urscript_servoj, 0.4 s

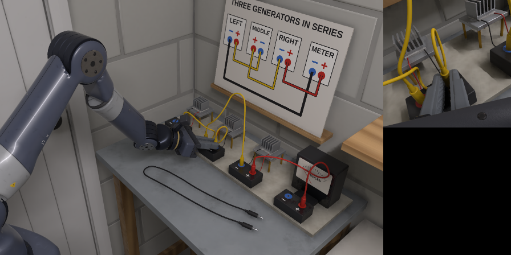R joints 21 59 85 -133 40 -27, 628 -330 59, 58 -73 -37, -78 -62 0, 11. Torso joints 526. Camera -298 -570 760, 79 26 -56, 32 -95 0
servoj([0.3670, 1.0346, 1.4890, -2.3282, 0.7003, -0.4660])
rq_move(231)
set_torso([0.526])

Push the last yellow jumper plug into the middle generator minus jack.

servoj([0.3676, 1.0352, 1.4885, -2.3280, 0.6995, -0.4671])
rq_move(207)
